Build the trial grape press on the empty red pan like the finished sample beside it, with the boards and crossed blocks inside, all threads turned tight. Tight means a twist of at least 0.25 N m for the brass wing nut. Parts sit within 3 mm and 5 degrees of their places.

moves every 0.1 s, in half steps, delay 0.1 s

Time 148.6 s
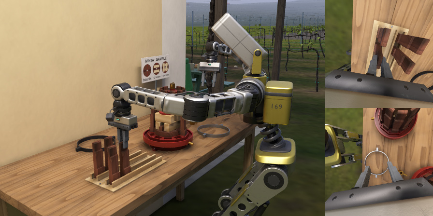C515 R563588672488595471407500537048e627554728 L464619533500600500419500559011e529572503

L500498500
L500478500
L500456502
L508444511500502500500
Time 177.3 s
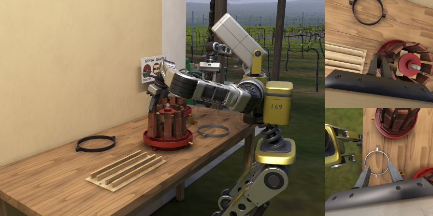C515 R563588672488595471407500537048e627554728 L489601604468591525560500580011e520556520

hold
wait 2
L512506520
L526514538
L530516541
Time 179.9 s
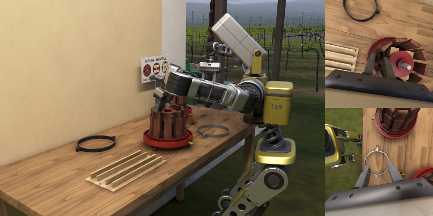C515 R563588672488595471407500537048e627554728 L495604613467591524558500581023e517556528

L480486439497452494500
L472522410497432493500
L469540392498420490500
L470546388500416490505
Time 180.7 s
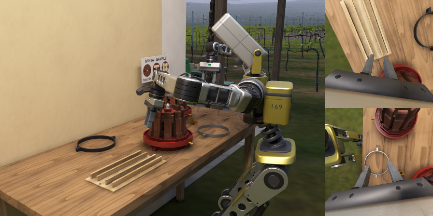C515 R563588672488595471407500537048e627554728 L484613573475596489457499590028e523558513

L474546395507416493500
L474546395507416493500
L474546395509416494500
L472546399509416496500
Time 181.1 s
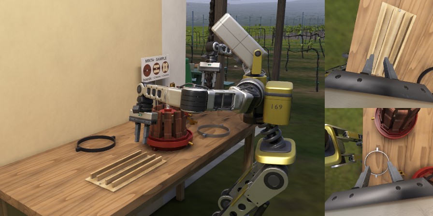C515 R563588672488595471407500537048e627554728 L478624550491598482411500546028e528565505

L473544401510416498500e522516475
L474542407510422500500
L477532425508438500500
L484524448504456501500
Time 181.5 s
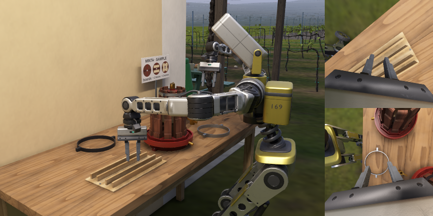C515 R563588672488595471407500537048e627554728 L473633529502599488401501487028e533570499

L491510475500478502500
L498502492500494502500
hold
hold
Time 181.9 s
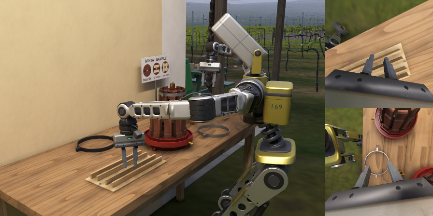C515 R563588672488595471407500537048e627554728 L471635524503599490404500472028e534571498

hold
hold
B499500494
B499500484
L500500502 B498500473
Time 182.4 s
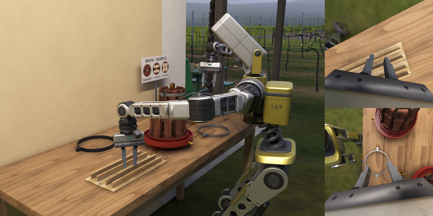C515 R564588673488595471407500538048e628554728 L470635526503599490404500473028e533571498

R500500502 B497500462
R502500501 L499500502 B497500452
B496500443
L499500503 B496500436
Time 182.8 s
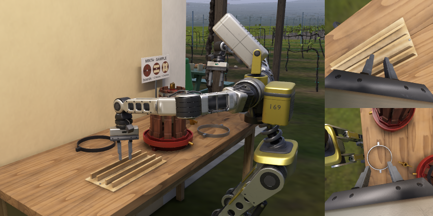C515 R575588678484595473413500549048e643554725 L463635544501599490401500486028e523571508

L501500502 B495501430
B495501426
B495500423
B495500423
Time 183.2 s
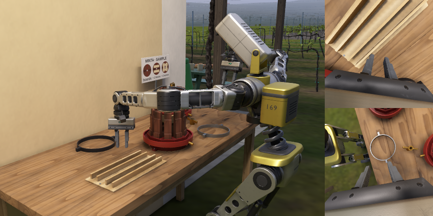C515 R594588684479595477426500567048e670554716 L456636578499599490400500507028e508571528

B495500423
B495501426
B495501430
B495500436
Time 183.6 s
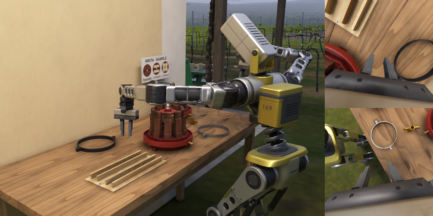C515 R616588686474595482443500582048e698554699 L457635614497599490405500530028e496571555

B496500443
B497500452
L498500499 B497500461
L500500497 B498500472
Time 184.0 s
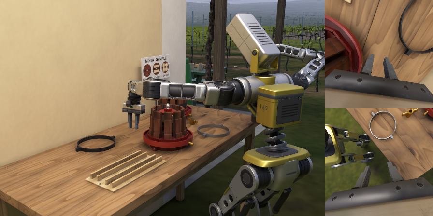C515 R632588684471595487457500590048e715554682 L463635639495599491411500546028e491571576

B499500483
R497500501 L499500497
hold
L498500499
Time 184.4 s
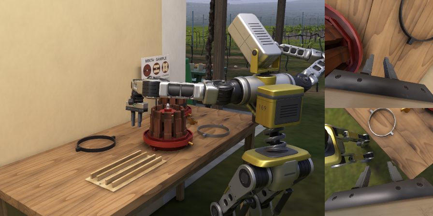C515 R636588683471595488461500592048e720554675 L466635645495599491413500549028e490571582

hold
hold
L497500498500498500500
L481502490503484499500
L461504479504464498500
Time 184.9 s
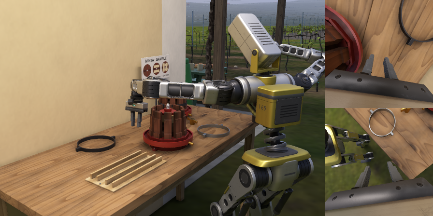C515 R635588683471595488461500592048e720554676 L465635645495599491413500549028e490571582

L436508466507442497500
L419510456508426498500
L414514456510424499500
L423516461509430501500
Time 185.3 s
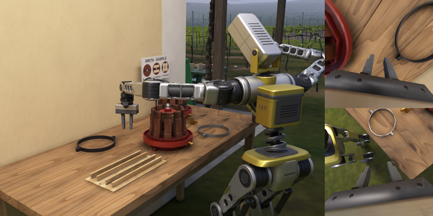C515 R635588683471595488461500592048e720554676 L452637638499600494401500510028e490573580

L445524471506448502500
L466530483504470501500
L483520493502486501500
hold
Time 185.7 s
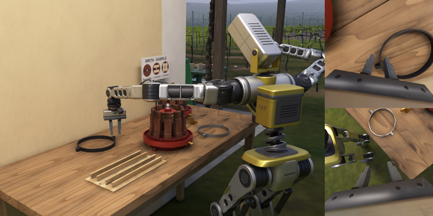C515 R635588683471595488461500592048e720554676 L440642631501600500404501471028e490575582

hold
hold
hold
L500520500
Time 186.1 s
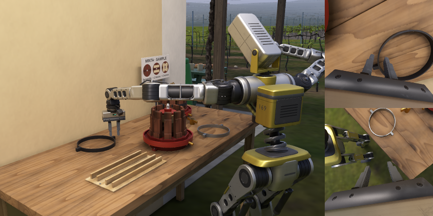C515 R635588683471595488461500592048e720554676 L439643631500600500405500469028e490575582

L502538501500498500500
L502544501
L502538501
L500526500
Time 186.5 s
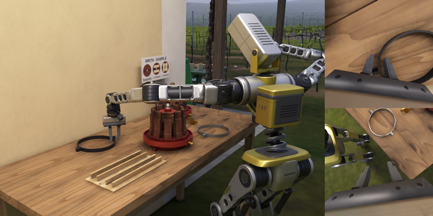C515 R635588683471595488461500592048e720554676 L439650631500600500405500468028e490577584

L500512500
hold
L500500500
L500500500500500500472
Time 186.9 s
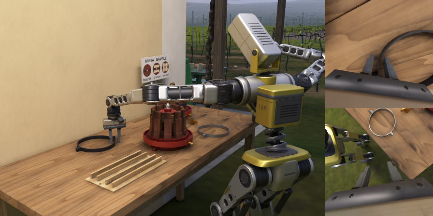C515 R635588683471595488461500592048e720554676 L439653632500600500405500468028e490578584

L500500500
hold
hold
hold
hold
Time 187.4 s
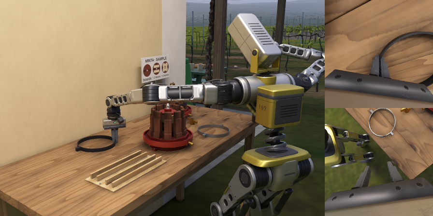C515 R635588683471595488461500592048e720554676 L439653631500600500405500468002e490578584

L500476500500502500500
L503454502500506500500
L512448510501520503500
L525454521501536503500e503478488
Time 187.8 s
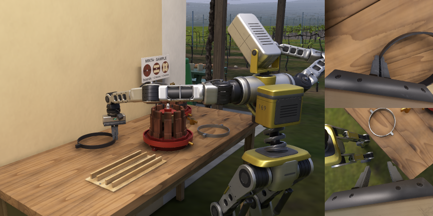C515 R635588683471595488461500592048e720554676 L440647632501600500404501471002e490577583

L540466531501548503500
L550474537501554503500
L556480539499558502500
L556482542499560502500
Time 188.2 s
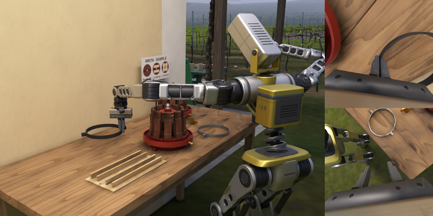C515 R635588683471595488461500592048e720554676 L449640639501600500400501509002e490574581

L556482542501560503500
L556480542501558503500
L556482542501558503500
L556482542502560501500
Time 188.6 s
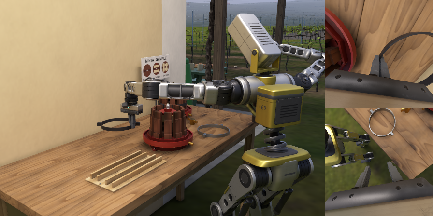C515 R635588683471595488461500592048e720554676 L462637648501600499415501553002e490573582

L559482541502560501500
L559482541503558502500
L558482543503558502500e502484523
L557482540502558501500
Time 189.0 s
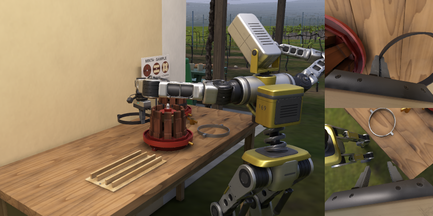C515 R635588683471595488461500592048e720554676 L475634657500600499448501585002e490572586

L559482538502560501500
L560484537503560499500
L562486533503558499500
L564488530502558501500
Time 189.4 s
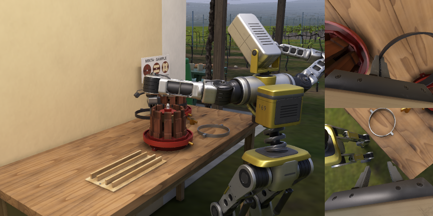C515 R635588683471595488461500592048e720554676 L488631665500600499492501600002e491569593

L567488525503560499500
L570490522503560499500
L571494516503558499500
L572496511503558499500e505490518
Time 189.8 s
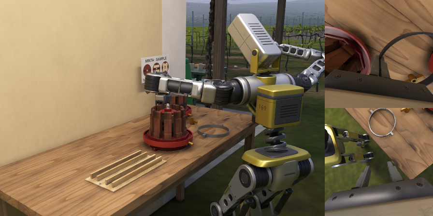C515 R635588683471595488461500592048e720554676 L503629670499600499537502593002e492568599

L572498511504558498500
L571500516502558497500
L577504522501552498500
L586506530501544498500
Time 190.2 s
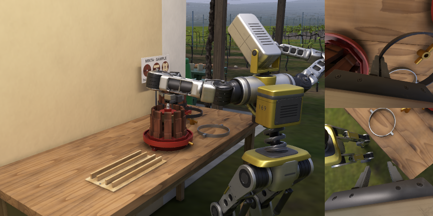C515 R635588683471595488461500592048e720554676 L518630673499600499574501567002e494566605

L596510539504524498500
L605512547e538496580
L610514555502500497500e552496592
L610514558e559502589
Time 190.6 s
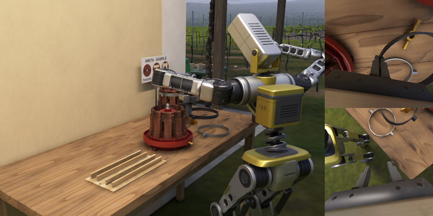C515 R635588683471595488461500592048e720554676 L540632682499600500583501555002e500566620

L609516557e565510583
L607514556e573512579
L607514556e580514574
L607514556e586514566
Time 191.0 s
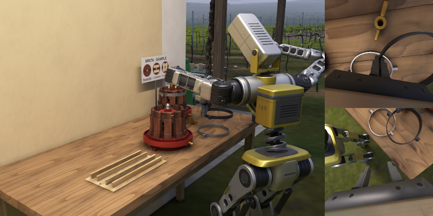C515 R635588683471595488461500592048e720554676 L564637695499600499584501555002e515567640

L604514556
L597516552502500497500
L583516545
L565520536
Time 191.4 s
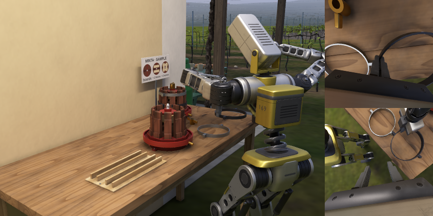C515 R636588683471595488461500592048e720554676 L586641706499600499584501555002e536571654

L538528525
L517532514
L506520506
hold
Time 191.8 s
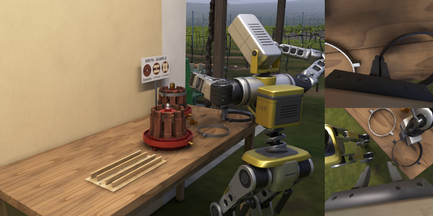C515 R635588683471595488461500592048e720554676 L594647710499600500584501555002e547576658

hold
hold
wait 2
L499510502501500496500
L498524503
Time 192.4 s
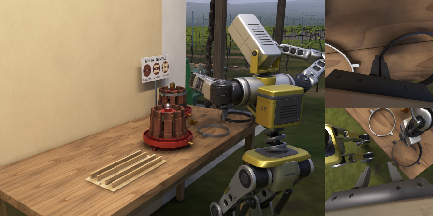C515 R635588683471595488461500592048e720554676 L594647710499600500584501555002e548577658

L499526502502500497500
L502518501
hold
hold
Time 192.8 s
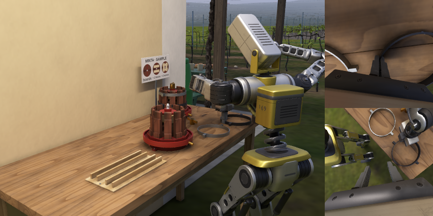C515 R635588683471595488461500592048e720554676 L594652711500600500584500555002e548580658

L500498500
hold
L502500501500500500522
hold
hold
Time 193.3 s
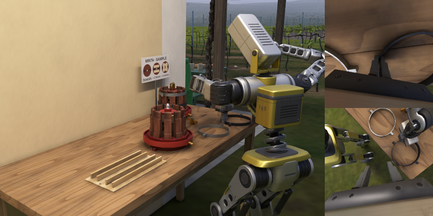C515 R635588683471595488461500592048e720554676 L594653711500600500584500555020e548580658

hold
L498498499
L498480499
R499500502500498500500 L500460500500498500500
